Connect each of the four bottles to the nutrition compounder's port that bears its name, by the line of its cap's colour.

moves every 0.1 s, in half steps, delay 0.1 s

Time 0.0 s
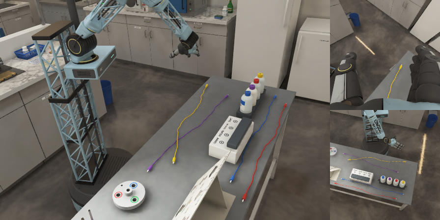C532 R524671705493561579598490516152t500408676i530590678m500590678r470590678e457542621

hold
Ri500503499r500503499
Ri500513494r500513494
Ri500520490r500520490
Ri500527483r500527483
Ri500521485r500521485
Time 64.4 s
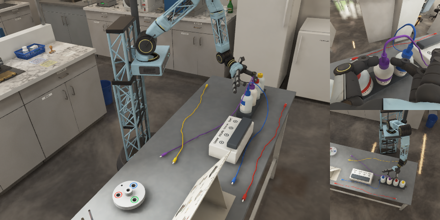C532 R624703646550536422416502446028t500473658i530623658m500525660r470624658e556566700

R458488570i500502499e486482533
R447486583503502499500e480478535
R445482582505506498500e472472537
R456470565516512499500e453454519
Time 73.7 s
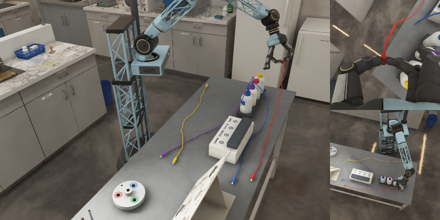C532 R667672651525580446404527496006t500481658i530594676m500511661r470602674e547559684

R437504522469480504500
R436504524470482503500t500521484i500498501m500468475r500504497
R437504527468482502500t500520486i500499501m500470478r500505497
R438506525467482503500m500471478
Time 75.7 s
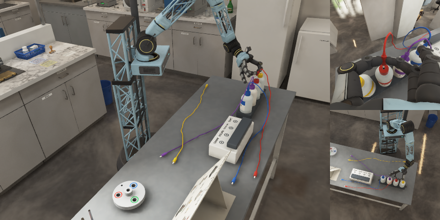C532 R638694661548542423414506450006t500481658i530594677m500511662r470596676e552562707

hold
hold
hold
R499498502
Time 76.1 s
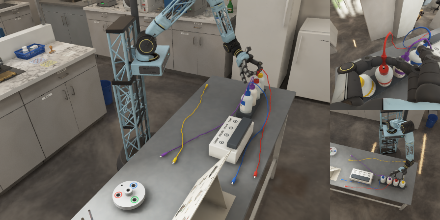C532 R638694661548542423414506450006t500481658i530594677m500511662r470596676e552562707

R499500502498500499500
R499500502495500497500
R501502503488500496500
R501504503483500494500
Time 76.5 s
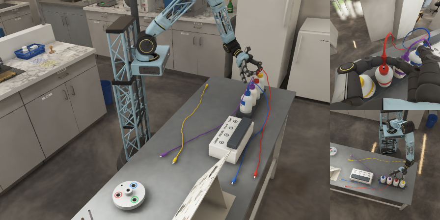C532 R637694661549537421414505449006t500481658i530594677m500511662r470596676e554564709

R498504504476502490500
R497504505471502487500
R500504504469502486500t500514491m500478486r500499500
R500504504471500487500t500517489m500475483e538560535
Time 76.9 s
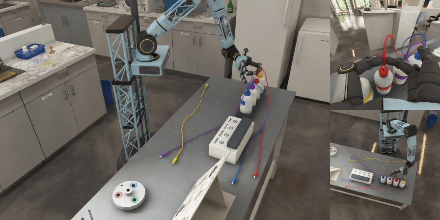C532 R637695662550517415414502450006t500481658i530594677m500511662r470595676e561574717

R498504504474500489500t500519487m500472479
R496502503479502492500t500521485m500468475
R498502504486502493500t500523483m500466472
R499502502493500496500t500520486i500498501m500470477r500498501
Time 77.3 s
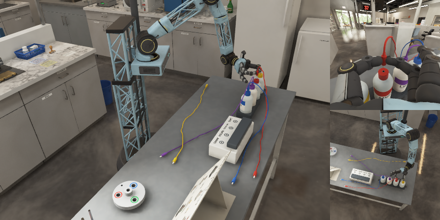C532 R637695663550501414414500450006t500482658i530594677m500511662r470595676e567583722

Rt500517488i500494502m500474482r500493503
Rt500514490m500479486
Rt500512492i500498501m500482489r500497501
R501502498i500502499r500502499
